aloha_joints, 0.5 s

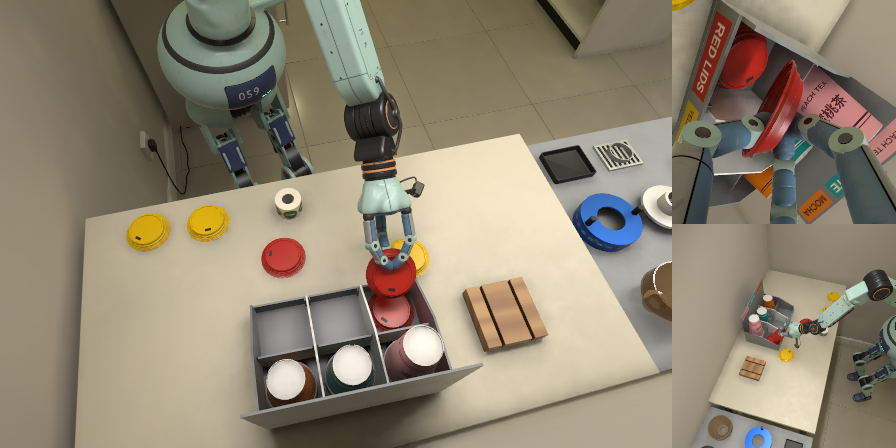R joints -3 40 97 -122 26 142, 687 -56 136, 72 -33 -61, 56 -25 79, 3, tips 0 -16 145, 6 3 146, -5 3 146. Torso joints 280. Base. Camera 876 -314 823, -39 28 -88, 58 82 0
[-0.049, 0.699, 1.701, -2.137, 0.447, 2.477, 0.02, 0.000, -0.016, 0.145, 0.006, 0.003, 0.146, -0.005, 0.003, 0.146, 0.280, 0.000, 0.000, 0.000]

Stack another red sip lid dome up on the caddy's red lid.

[-0.014, 0.854, 1.516, -2.130, 0.409, 2.442, 0.00, 0.000, -0.007, 0.142, -0.006, -0.003, 0.137, 0.007, -0.005, 0.138, 0.280, 0.000, 0.000, 0.000]
